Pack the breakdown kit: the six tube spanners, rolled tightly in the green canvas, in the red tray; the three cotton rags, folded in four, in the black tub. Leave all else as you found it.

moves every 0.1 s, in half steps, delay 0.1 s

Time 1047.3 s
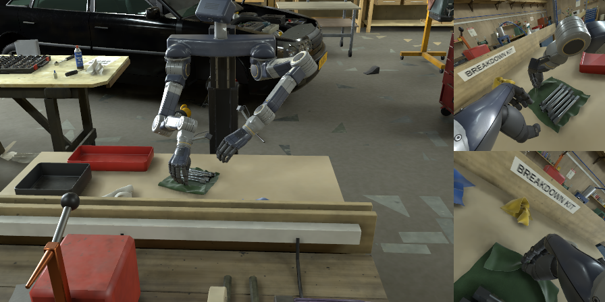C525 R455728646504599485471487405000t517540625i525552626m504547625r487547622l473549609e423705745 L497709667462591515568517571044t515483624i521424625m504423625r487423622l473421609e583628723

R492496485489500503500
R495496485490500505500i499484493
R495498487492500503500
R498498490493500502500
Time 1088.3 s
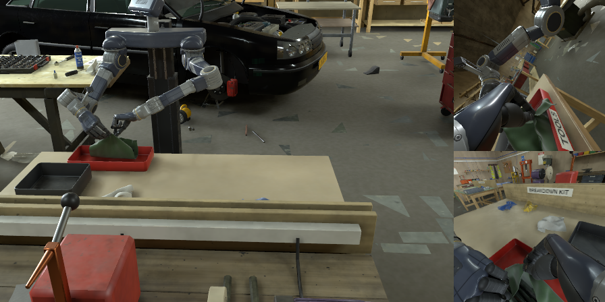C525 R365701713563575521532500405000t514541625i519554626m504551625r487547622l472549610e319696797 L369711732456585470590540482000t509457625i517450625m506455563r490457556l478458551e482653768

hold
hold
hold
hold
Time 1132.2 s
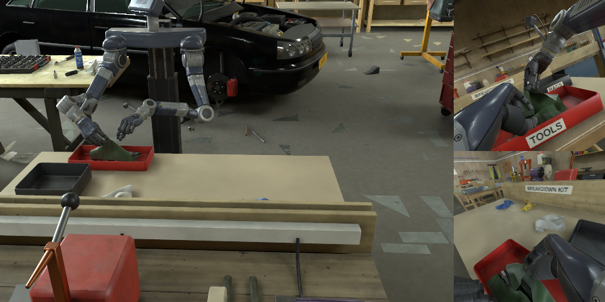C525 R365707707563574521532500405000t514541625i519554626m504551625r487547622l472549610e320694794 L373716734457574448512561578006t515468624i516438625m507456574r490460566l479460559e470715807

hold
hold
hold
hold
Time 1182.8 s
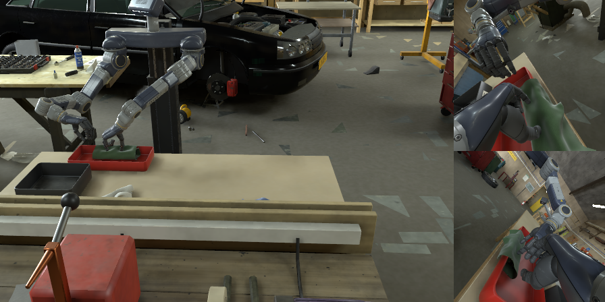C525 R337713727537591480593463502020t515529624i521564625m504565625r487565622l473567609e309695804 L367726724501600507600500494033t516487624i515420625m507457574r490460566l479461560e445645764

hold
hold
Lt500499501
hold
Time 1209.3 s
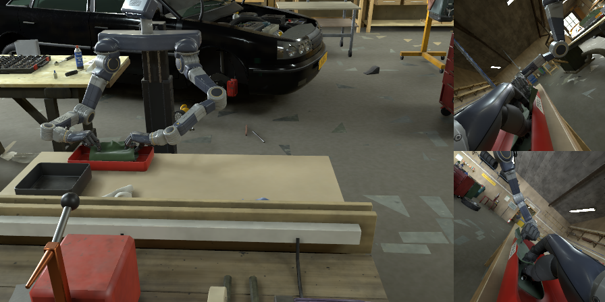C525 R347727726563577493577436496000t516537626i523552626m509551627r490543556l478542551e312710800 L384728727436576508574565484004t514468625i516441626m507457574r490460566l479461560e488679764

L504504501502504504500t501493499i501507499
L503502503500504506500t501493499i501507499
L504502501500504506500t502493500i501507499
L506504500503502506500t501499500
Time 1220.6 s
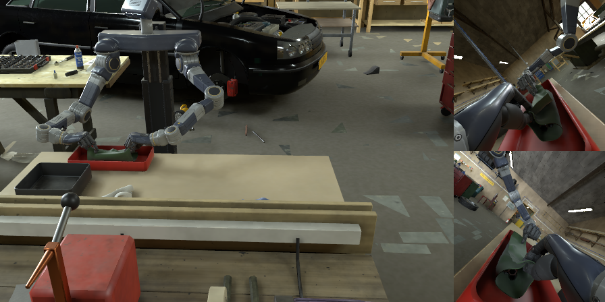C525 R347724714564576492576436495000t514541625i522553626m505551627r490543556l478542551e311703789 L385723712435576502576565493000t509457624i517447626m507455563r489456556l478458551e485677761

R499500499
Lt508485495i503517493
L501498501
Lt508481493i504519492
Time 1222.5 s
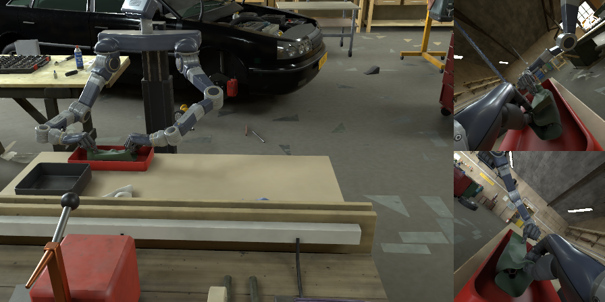C525 R346724714564576493576436496000t514541625i522553626m505551627r490543556l478542551e311702788 L385724711435576502576565493000t509458624i517448626m507455563r489456556l478458551e484677761

R500502497 L501502496
R498502496 L501504496501500499500
R500504494 L501506496
R500506494 L503506494
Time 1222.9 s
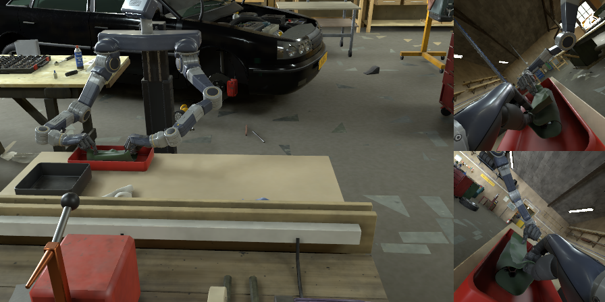C525 R346725713564576493576436496000t514541625i522553626m505551627r490543556l478542551e311701787 L385725710436577502576564493000t509458624i517448626m507455563r489456556l478458551e483677760

R500506494 L501506493
R500506494 L501506493t507485495i502517493
R500506494 L503506494t508482494i503520492
R501504496 L501506496t506486495i499515494
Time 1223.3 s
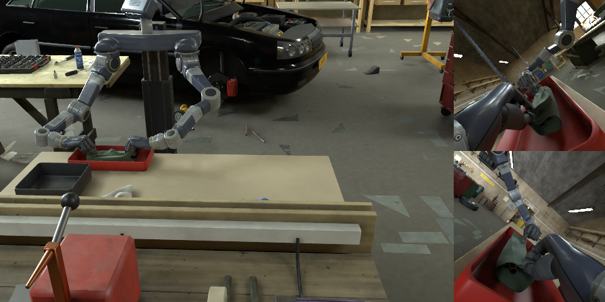C525 R346727711564576493576435496000t514541625i522553626m505551627r490543556l478542551e312700785 L385726708436576502576564493000t512456624i524449626m507455563r489456556l478458551e481678759

R500504494 L501506496t505486495i496516493
R500504494 L501506496t507486495
R500506494 L501506493t508486496i501515494
R500506494 L501504493t509483495i503516493
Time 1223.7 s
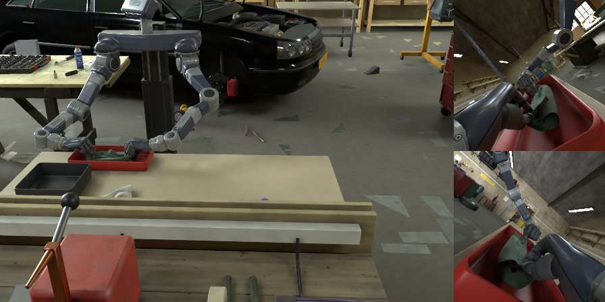C525 R346728709564576493576435496000t514541625i522553626m505551627r490543556l478542551e312698783 L385728707436577502576564493000t507458624i517450625m507455563r489456556l478458551e479679759

R500504494 L503504494t509480494i503519492
R498504496 L501506496t509476492i503521490
R500504497 L501506496t510473490i504524488
R500502497m499482489 Lt510471488i504527486
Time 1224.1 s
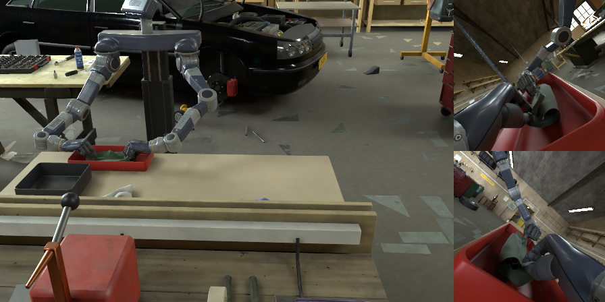C525 R346730708564576493576435496000t514541625i522553626m505551627r490543556l478542551e312697781 L385729705436577502576564493000t507457624i517450625m507455563r489456556l478458551e477679758

L501500499t511473489i505526487
Lt511472488i505526486
L501500501t512469487i506528484
hold
hold
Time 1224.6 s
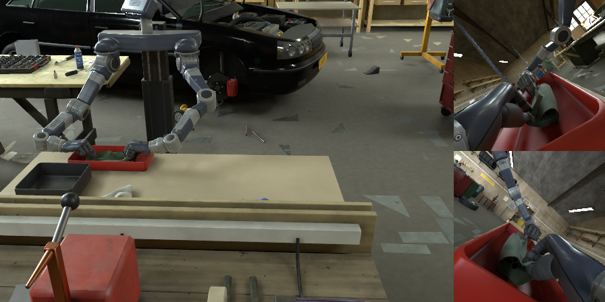C525 R346730707564576493576436496000t514541625i522553626m506551627r490543556l478542551e313696780 L385729705436576502576564493000t506456624i517451625m507455563r489456556l478458551e476679758

hold
R502496504500500506500 L502498504498502496500
R502494507500500508500 L502496507498502490500
R500492508500502511500 L503494508498500490500
R500492508500502511500e488504513 L503494508498500490500
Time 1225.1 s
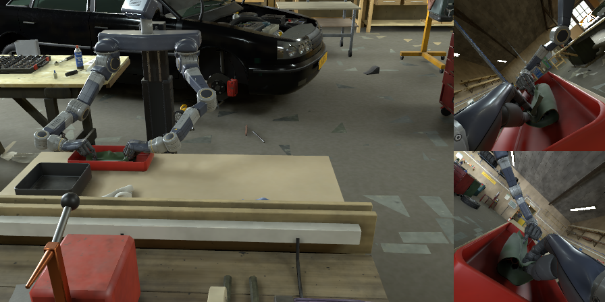C525 R346729708561579493579439496000t514541625i522553626m506551627r490543556l478542551e312698782 L385729705439579502579561492000t506456624i517451625m507454563r489456556l478458551e477677757

hold
hold
hold
R502496504500500506500t504530486i498483493 L498496496500500494500t512470487
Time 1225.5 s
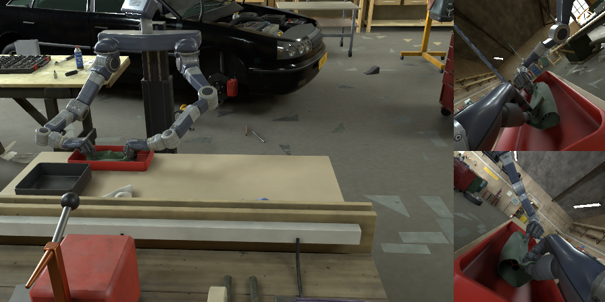C525 R346729708558581493581442495000t514541625i522553626m506551627r490543556l478542551e311698783 L385729706441581502581559492000t506456624i517451625m507454563r489456556l478458551e478676757

R504494504500500508500t503521491i500490496m500489493r500499502l500499501 L494492489500500489500t511480492i503518491m500500502r500501502l501500501
R506494503500500511500t501503497i501502498m500503496r500499504l501498505 L493490490500498489500t510499498i500499498m500502507r500502506l501501503
R506496503500500511500t500490499i501510499m500513498r500496507l501498507 L494492497500498489500t509513500i498486500m500501507r501504507l501502507
R506496503500500511500t499487500i499511499m498512498r500498507l500499506 L496494504498500487500t510515501i497483501m500500506r500502507l500502505
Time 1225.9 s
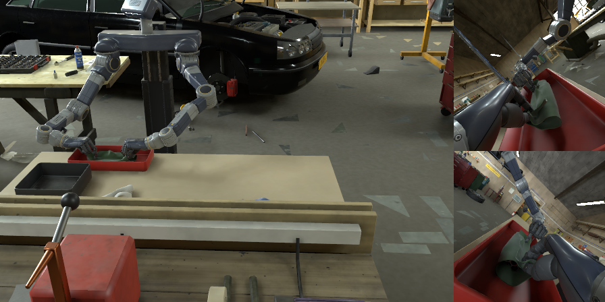C525 R347728709553585493585447495000t516541624i524556626m507554626r490542559l479540554e310699784 L383728704447585502585553492000t506457623i518451624m507456567r490458560l478459553e476671755

R506496503500500511500t499487501i500510500m499510500r500499505 L497494503497500489500t510515501i497484501m500500506r500501505
R507496501500500511500t500494500i500504500m500503500r500501503l500500502 L496496504498500490500t503506500i499494500m500501504r500500502l500500502
R507496501500500511500t500499500r500500502 L494496503500500489500t500501500i500499500r500500502l501500502
R504496501500500511500i500499500 L496498504500500489500t498498500i500502500
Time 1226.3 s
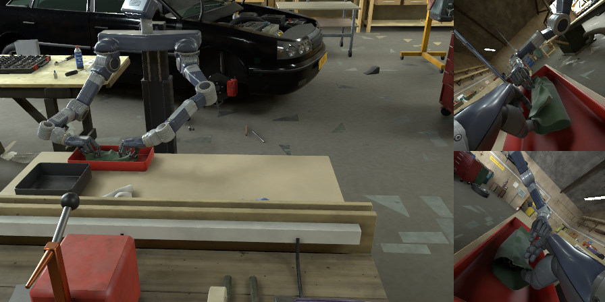C525 R348728708545589494589454495022t515528624i524565625m506565625r490540565l478539559e310698784 L383727704455589501589545492012t517472624i515434625m507456574r490460565l478461558e476666753

R500498503500500511500t500502500i500501500 L499498501498500490500l501500501
R500498503t500506499i500499500m500498500r500500499 L501498501498500493500l500500501
R503498503500500503500t501510498i499496499m499496499r500500497l501500497 Ll500500501
Rt501511497i499495499m499496498
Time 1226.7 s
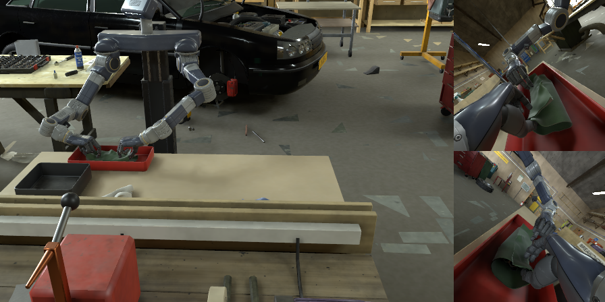C525 R348728709540592494592460495017t515532624i524565625m507564625r490540566l478539559e310698784 L383727704461592500592539492009t515471624i515436625m507457574r490460567l479461559e475664752

Rt501507498m500497499r500500497
Rt500501500i500499500m500499500r500500497l500500498
R500498503t499497501i501501500m500501501r500500497l500500498
Rt499496502i501501501l500501498
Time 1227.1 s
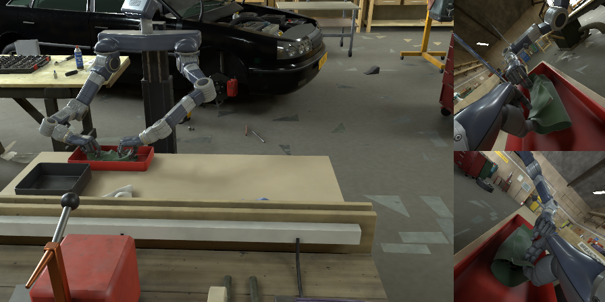C525 R348728709539592494592460495006t516539622i523561624m506560624r490540562l479539556e310698785 L383727704461592500592539492009t515471624i515436625m507457574r490460567l478461560e475664752

Rt499496502r500501499
R496498502t500497501l500501500 L503498503
R492498503t500499500r500501501l500500502 L507498504
R487496502500500503500r500500502l500499502 L511498502
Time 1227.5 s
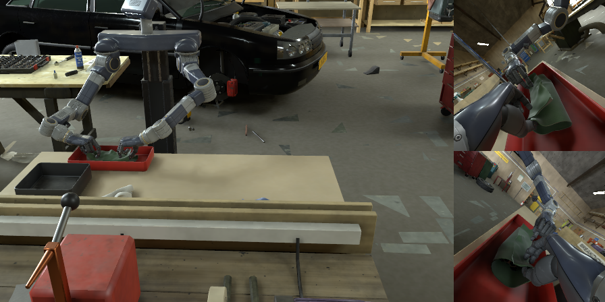C525 R347728709539592494592460495012t515535624i524562625m506561624r490541560l479541554e309698785 L383727704461592500592539492009t515471624i515436625m507457574r490460567l478461560e476664752

R483496504m500500501r500500502l500499502 L514498502500502500500i500499500
R482494505500500503500r500500502 L516496501t501495499i501504499m500500499r500500499l500500499
R482494505t500499500l501500502 L514494502t501490498i502509498m500500497r500500497l501500497
R485492505497502503500r500500502 L514492505499498499500t501487497i502512497
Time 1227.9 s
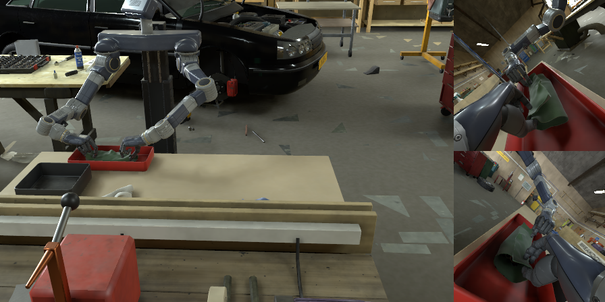C525 R343727709538592494592462495012t515535624i524562625m506562625r490541563l478540557e308697784 L386727704461592500591539491006t516468624i516437624m507457573r490460566l478461559e477663753

R485490505496502504500 L514490505i501508498m500500497r500500497l501499497
R485488508 L512488505497500500500t500497500i500502500m500500497r500500497
R486488506497500503500 L512488505496500499500t499501501i499499501m500500497r500500497l500500498
R489486506 L510486504496498499500t499502501m500500497r500500497l500500498
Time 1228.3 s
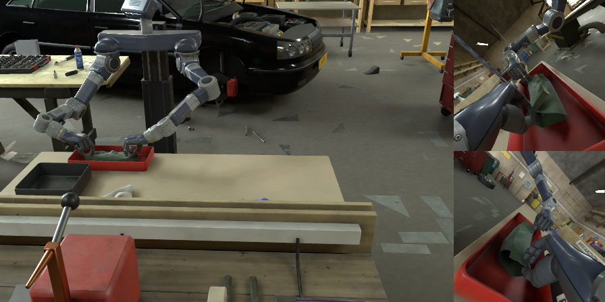C525 R339725710536593492593464494013t515534624i524562625m506562625r490541564l479540558e306697786 L388725705461592499592539491000t516460623i517443624m507456569r490460562l479460556e481661754

R490484507t500495501i500502500m500503500r500500502l500500501 L509484505m500500497r500499498
R493482507497502497500 L506484508500500503500i500499500m500500499
R496484507i500502500 L503484506499500504500t500502501i500499501m499500501r500499501l500500501
R500490506500500497500 L500490506t500509501i499493501m499500508r500499505l500501506
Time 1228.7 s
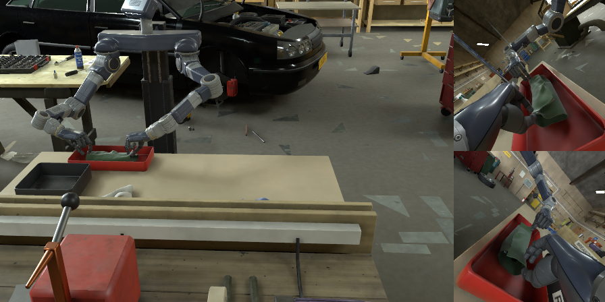C525 R337722711536593490593463494019t515530624i524563625m506564625r491541566l479540559e305697787 L390722706461592497592539491000t515462623i516443624m507456567r490460560l479460554e483660755

Rl500499501
R501500501 L501500501
Lr500500502
Lr500501501
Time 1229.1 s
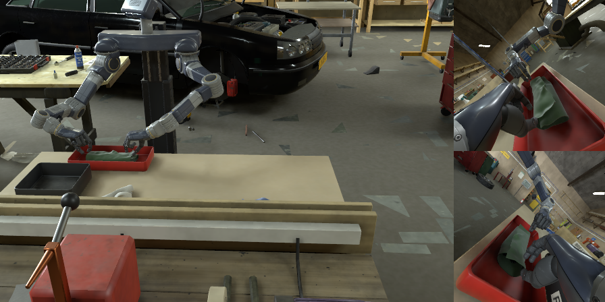C525 R337721711537592491593463494020t515529625i524564625m506564625r491541566l479539560e305697787 L390721706460592496591540491009t515470624i515436625m506456574r490459565l478461560e484660755

hold
hold
hold
hold
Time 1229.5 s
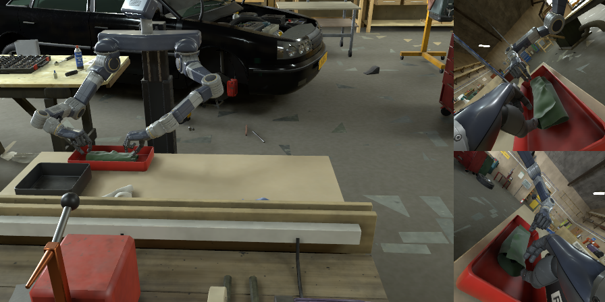C525 R337721711537593491593463494020t515529625i524564625m506564625r491541566l479539560e305697787 L390721706460592496591540491009t515471624i515436625m506456574r490460566l478461560e484660755

R504496496499504504500 L498496496497498497500
R505494488496510507500 L495496490495496493500
R508494483496514510500 L491494486494496489500
R509496478495516514500 L488494483492494488500
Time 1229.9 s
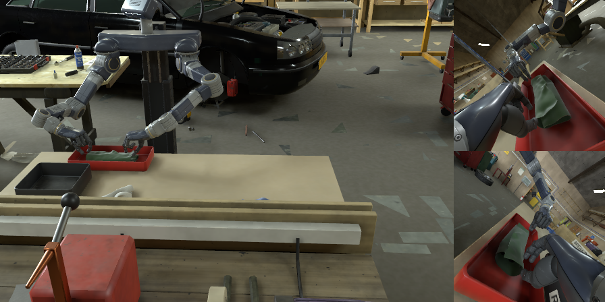C525 R338721709533594487594466490020t515529625i524564625m506565625r491541566l479539560e305698788 L389721704463593494593536492009t515471624i515436625m506456574r490460566l478461560e482657754

R515496475495518514500 L484496482492494485500
R519498479495518514500 L481498485494494483500
R525502485498514514500 L477500490495496485500
R528506490502512513500 L474504495497498486500
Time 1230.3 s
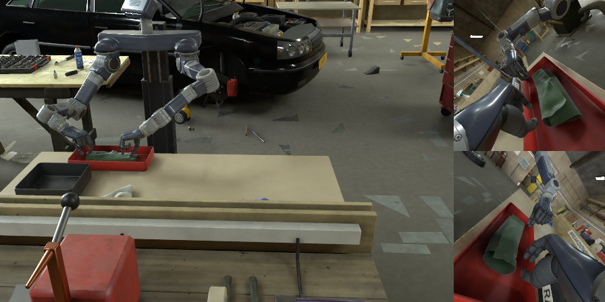C525 R341721703520596481595476479020t515529625i524564625m506565625r491541566l479539560e307699788 L386721700475596488597525494009t515471624i515436625m506456574r490460566l478461560e475650750

R531508493503510514500 L472508498499500486500
R530508495502510513500 L470508500499500486500
R528510496502510513500 L475512501498500487500
R525514496500508511500 L479516502497500489500
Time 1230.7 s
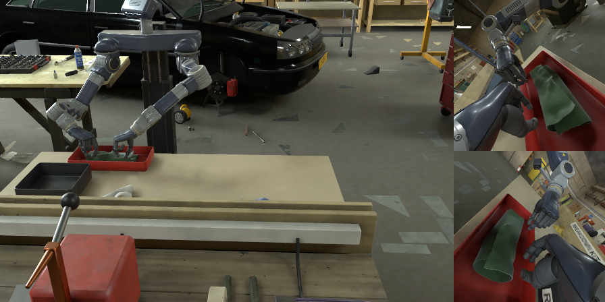C525 R347723701509598482595486471020t515529625i524564625m506565625r491541566l479539560e309700787 L380723699485598487599514494009t515471624i515436625m506456574r490460566l478461560e466646748

R520520499500504508500 L483520504495500490500
R513526504499502507500 L490524507495500493500
R509524511496500504500 L496522513494500497500
R508518518496500504500 L498518520494500497500
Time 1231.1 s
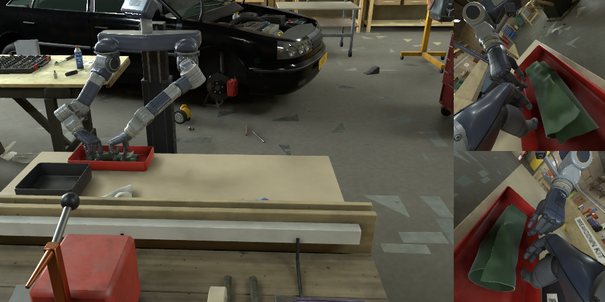C525 R350728701502598482595492468020t515529625i524564625m506565625r491541566l479539560e311702788 L377728699491598484600508494009t515471624i515436625m506456574r490460566l478461560e462646747

R504510525496500504500 L501510525
R503502530496500502500 L501502531497500500500
R503500530497500500500e497512524 L503500530496500502500
R502500527499500501500e495510520 L502498527
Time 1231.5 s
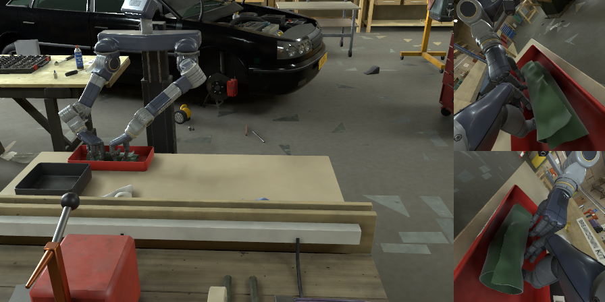C525 R351730706501598479595493469020t515529625i524564625m506565625r491541566l479539560e311706794 L377730705492598481600507494009t515471624i515436625m506456574r490460566l478461560e464644747

R502498521499500501500 L502500521497500500500
R503498514 L502500515
hold
R502500504500500500500
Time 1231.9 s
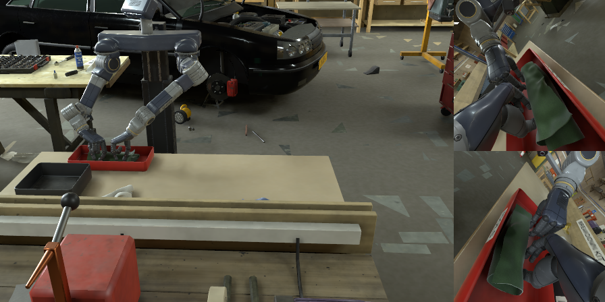C525 R351730710500598478595493469020t515529625i524564625m506565625r491541566l479539560e311707796 L377730708492598480600507494009t514471624i515436625m506456574r490460566l478461560e465642748

hold
hold
hold
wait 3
Lt502500500
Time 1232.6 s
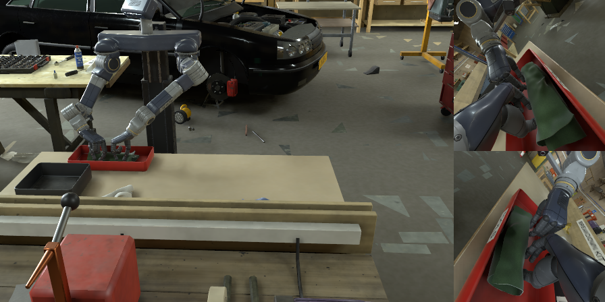C525 R351730710500598478595493469020t515529625i524564625m506565625r491541566l479539560e311707796 L377730708492598480600507494009t515471624i515436625m506456574r490460566l478461560e465642748

R500498503 L502498504
R500498506 L502498507
R502498510t501500499 L502500510
R502500513 L500500511
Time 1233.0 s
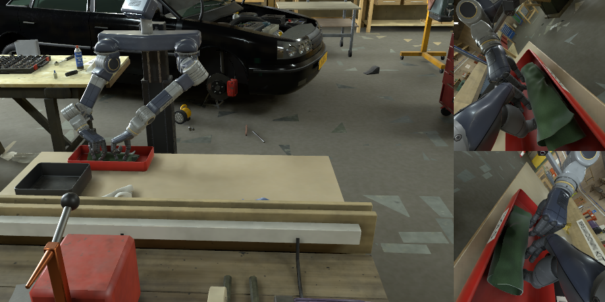C525 R351730711500598478595493469020t515529624i524564625m506565625r491541566l479539560e311708797 L377730709492598480600507494009t515471624i515436625m506456574r490460566l478461560e465642748

R502500513 L501500514
R502500513t501500500 L502500515
R502498513 L502498513
R502498513t501500501 L502498513t501499500
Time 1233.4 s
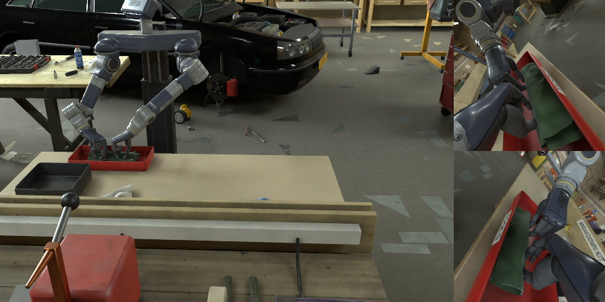C525 R351730713500598478595493469020t515530624i524564625m506565625r491541566l479539560e311709799 L377730711492598480600507494009t515471624i515436625m506456574r490460566l478461560e465641748

R500500511 L500500511500498500500t501499501
R500500508 L500500508
hold
L502500504
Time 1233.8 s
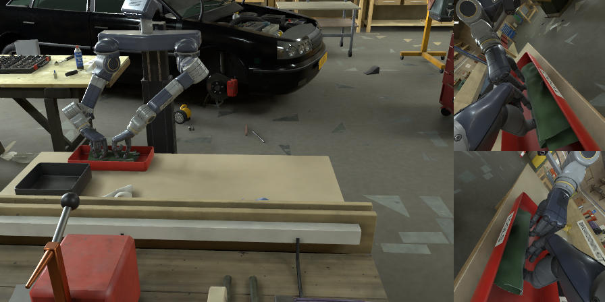C525 R351730714500598478595493469019t515530624i524564625m506565625r491541566l479539560e312710800 L377730713492598480600507495009t515470625i515436625m506456574r490460566l478461560e465639748

Rt501499500
R502498504
Lt502500499
Rt502498501
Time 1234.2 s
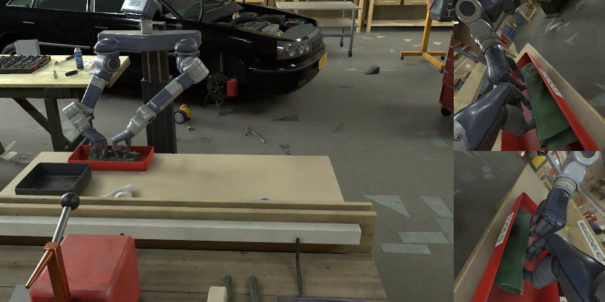C525 R351730714500598478595493469020t515530624i524564625m506565625r491541566l479539560e312710800 L377730713492598480600507494008t515470625i515436625m506456574r490460566l478461560e465640748

Lt502501499
hold
hold
hold
R500500503501500499500t501499500 L502498504501500501500
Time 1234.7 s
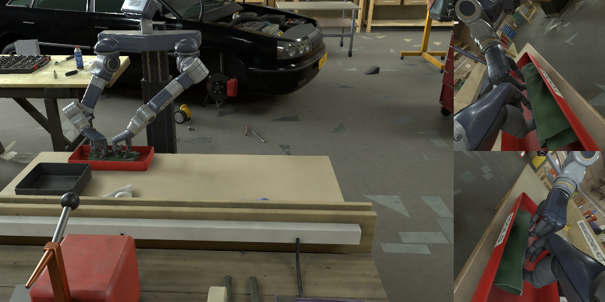C525 R351730714500598478595493469020t515529625i524564625m506565625r491541566l479539560e312710800 L377730713492598480600507494009t515470624i515436625m506456574r490460566l478461560e465640748

R500500503503500497500 L502498504503502503500
R500500506503500494500 L502498504506502503500t502501501
R500500506504500493500 L503500506507500504500
R499502507505500494500 L502500507507500504500
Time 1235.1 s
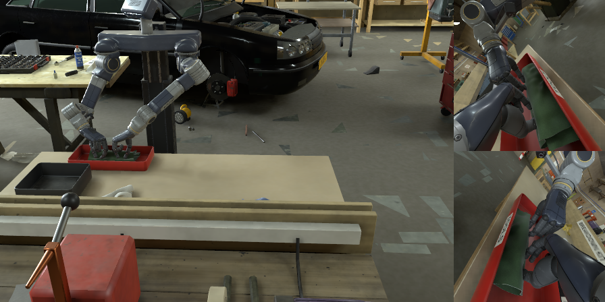C525 R351730715504598481594490468020t515529625i524564625m506565625r491541566l479539560e312710800 L377730714490598484599509494009t515471624i515436625m506456574r490460566l478461560e467642748

R500500506505500494500t501499500 L502500507507500504500
R500500506505500494500 L503500506506500505500t501500500
R500500506504500493500 L503500506506502505500
R499500504503500494500 L502500504504502504500
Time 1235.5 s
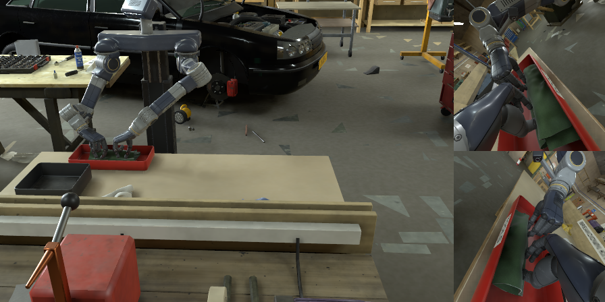C525 R351731716508598484594487468020t515529624i524564625m506565625r491541566l479539560e312710800 L377730715486598489599513494010t516471625i515436625m506456574r490460566l478461560e469645749

R500500503503500497500 L502500504504500501500
R502500504 Lt501500500
hold
hold
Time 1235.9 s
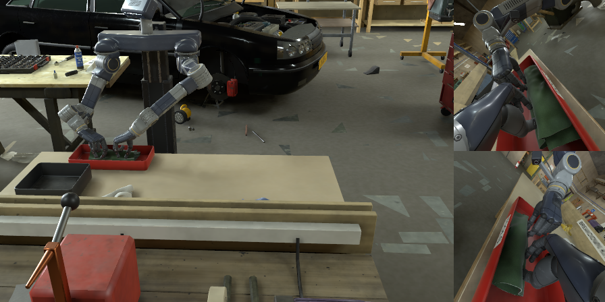C525 R351731716510599486594486468020t515529624i524564625m506565625r491541566l479539560e312710800 L378731715486599490599514494009t515471624i515436625m506456574r490460566l478461560e469646749

hold
R501500501
hold
Lt501500500
hold
Rt501500500 Lt500499500
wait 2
Lt501500500
R502498504501498499500 L502498504501500501500
